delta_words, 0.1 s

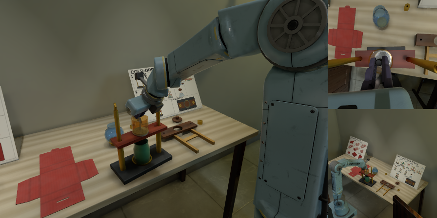R -80 268 576, -45 80 39, 66 0 75, 12. Camera 477, 0 40 92, 100 1 0

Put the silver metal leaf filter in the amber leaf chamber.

R tipaway 0 close 12
